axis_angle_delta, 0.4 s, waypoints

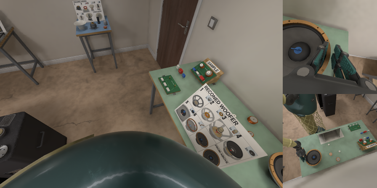R 473 -672 125, 43 -46 -78, -72 -69 0, 21. Base. Camera 113 38 807, 51 32 -80, 53 -85 0

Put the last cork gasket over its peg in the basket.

position: 0.4 0.6 4.7; rotation: 0.82 -0.37 0.44 0.1; gripper: 6.3
base: 0.0 0.0 0.0
